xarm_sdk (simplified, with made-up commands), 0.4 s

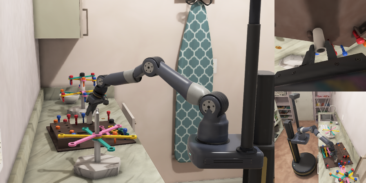R 699 -411 88, 42 -24 -88, 51 86 1, 30. Base. Camera 415 1727 633, 0 -98 -19, -100 0 0
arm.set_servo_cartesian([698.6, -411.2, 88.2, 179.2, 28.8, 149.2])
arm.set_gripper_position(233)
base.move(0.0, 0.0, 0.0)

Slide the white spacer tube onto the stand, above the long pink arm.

arm.set_servo_cartesian([692.5, -368.0, 120.8, 179.3, 28.7, 153.6])
arm.set_gripper_position(3)
base.move(0.0, -0.1, 0.0)
